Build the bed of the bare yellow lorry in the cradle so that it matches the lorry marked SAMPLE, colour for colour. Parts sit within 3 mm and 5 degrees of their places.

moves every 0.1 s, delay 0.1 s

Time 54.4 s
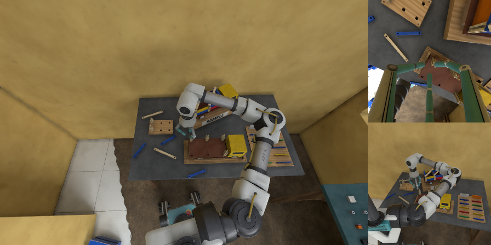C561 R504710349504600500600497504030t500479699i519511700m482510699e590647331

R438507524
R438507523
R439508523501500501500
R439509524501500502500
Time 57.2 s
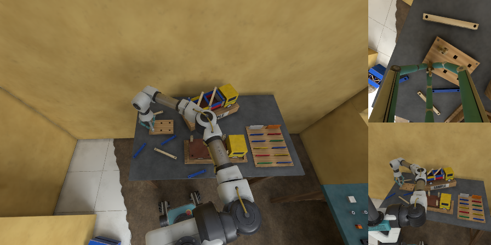C561 R444740374500600500600500503017t500487700i514508700m487507700e526662339

Rt500505498i489494497m510495497
Rt500509497i484491495m515492495
Rt500510496i484492494m515492494
hold
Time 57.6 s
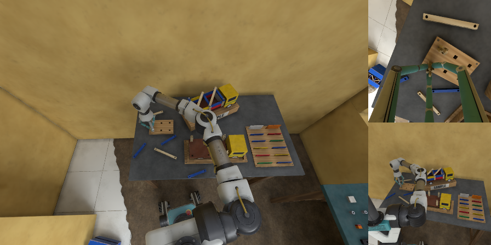C561 R444740374500600500600500503012t500490699i512506699m488506699e526662339

Rt500508497m515493494
R499495499t500504499i485495495m515495495
R499489499m515496495
R504481495
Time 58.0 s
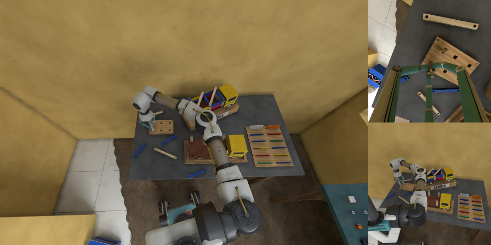C561 R444740374500600500600500503009t500493697i511505699m488504699e526662339

R512475488
R525473478i485496495m516497495
R537474467
R546478460i484496495
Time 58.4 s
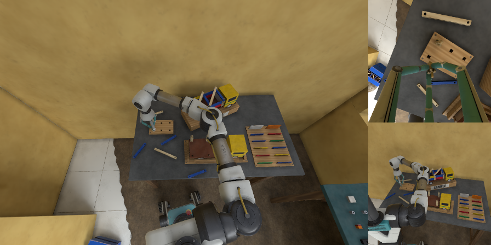C561 R449732370500600501600500503009t500493698i511505699m489505699e532658340

R552481457
R554483457t500503499
R556485457e561490496
R557486459e560492493
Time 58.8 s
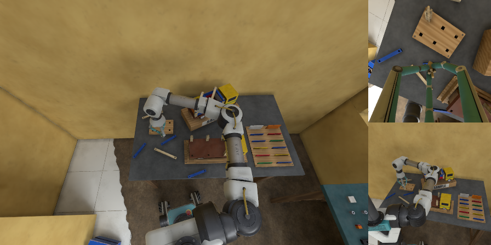C561 R467726356500600501600500503009t500493697i511505699m489505699e552655341

R558486461i483496494
R559487463t500502499
R560487465
R562487468m517497494
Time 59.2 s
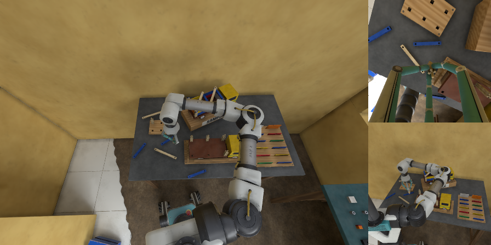C561 R486721343500600501600500503009t500493697i511505699m488505699e573651338

R563486470
R564488472t500502500i483497494
R565489474
R565492476t500501500e563500457
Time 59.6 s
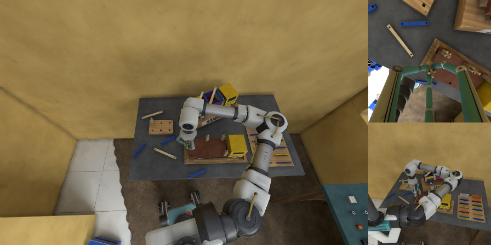C561 R508717334500600501600500503009t500493698i511505699m489505699e594651330

R564495478e563500451
R559501481e557504450
R549508484
R535513488499500499500m517498494
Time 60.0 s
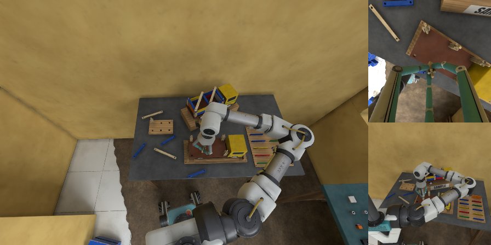C561 R529716327499600501600501503009t500492698i511505699m489505699e614651314

R519514493
R508511497t500501500i482497494
hold
hold
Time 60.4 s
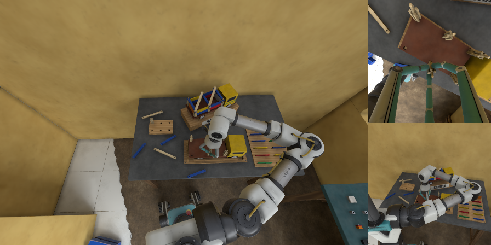C561 R536721325500600500600500503009t500492698i511505699m489505699e622654306

hold
hold
R497499498501500499500m518498494
R495499498501499497500
R494500498502498496500t500500499
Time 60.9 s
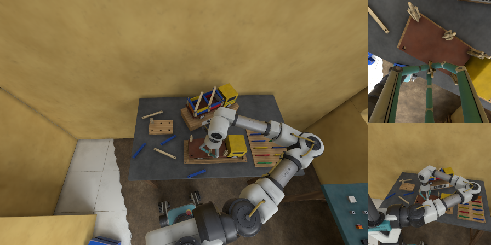C561 R536721325501600500600499502009t500492698i511505699m489505699e622654306

R495502499
R498503499
R500505498
R500505498i482497493
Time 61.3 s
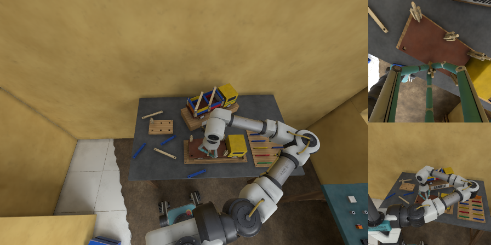C561 R535722325504600502600496504009t500492697i511505699m489505699e619654309

R499506499t500500501
R499506499
R499506499t500506498i486493495m514493495
R499505499
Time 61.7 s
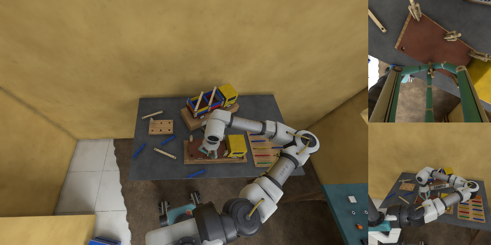C561 R536725325504600502600496504009t500492698i511505699m489505699e620655309

hold
Ri486495495m515495495
Ri485495495
hold
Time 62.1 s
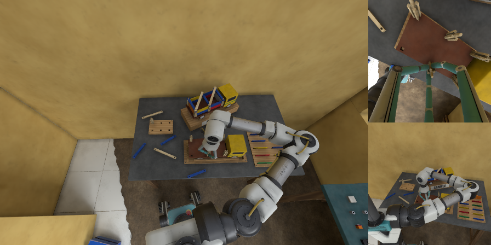C561 R535726325504600502600496504009t500492698i511504699m488504699e620655309

Rm515496495
Rt500504498i489496496m511497496
Rt500501500i496499499m504499499
Rt500499500i501500500m499500500
Rt500499500i501501500
Rt500498500i501501500m499501500
Rt500497500i502501500m498501500
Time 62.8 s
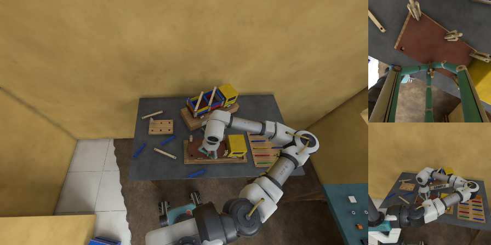C561 R535726325504600502600496504012t500491698i513505699m487505699e620655309

Rt500494501i504503500m496503500
Rt500494501i503503500m497503500
Rt500494501i501503500m499503500
R499495498
